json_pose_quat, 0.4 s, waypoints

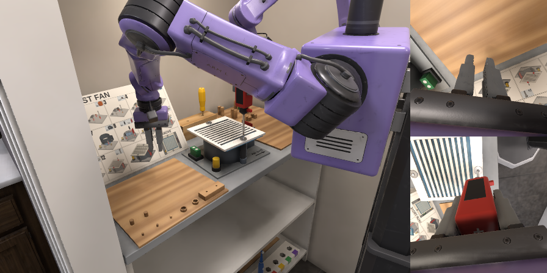R 347 -51 277, 1 1 -100, -98 22 0, 46. L 534 173 133, 0 1 -100, 80 59 1, 18. Base. Camera -16 702 522, 51 -74 -44, -84 -55 -5
{"right": {"position": [0.347, -0.051, 0.277], "rotation": [0.008, -0.625, 0.781, 0.003], "gripper": 0.046}, "left": {"position": [0.534, 0.173, 0.133], "rotation": [0.000, 0.450, 0.893, 0.003], "gripper": 0.018}, "base": [0.000, 0.000, 0.000]}

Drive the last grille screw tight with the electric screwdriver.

{"right": {"position": [0.347, -0.052, 0.271], "rotation": [0.006, -0.625, 0.781, 0.005], "gripper": 0.037}}
